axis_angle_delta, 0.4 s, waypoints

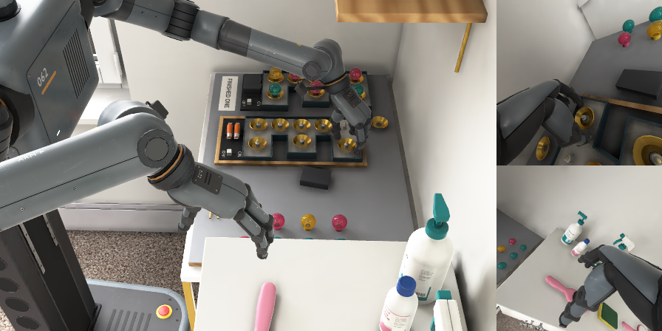R 450 -241 1162, -1 -1 -100, 100 1 -1, 96, tips 17 -13 122, 29 106 123, 6 107 125, -18 107 121. L 638 322 829, 0 0 -100, -83 56 0, 32, tips 16 -13 123, 26 -78 125, 6 -44 74, -13 -40 66. Camera 586 -766 1850, -13 68 -72, 99 15 -3

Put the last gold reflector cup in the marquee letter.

right position: 0.0 0.0 0.0; rotation: -0.01 -0.02 1.00 0.2; thumb: 0.0 0.0 0.0; index: 0.0 0.0 0.0; middle: 0.0 0.0 0.0; ring: 0.0 0.0 0.0
left position: 0.7 1.1 2.0; rotation: -0.01 0.00 1.00 5.3; gripper: 3.1; thumb: 0.0 -0.1 0.0; index: 0.0 -0.1 -0.1; middle: 0.0 0.0 0.1; ring: 0.0 0.0 0.0
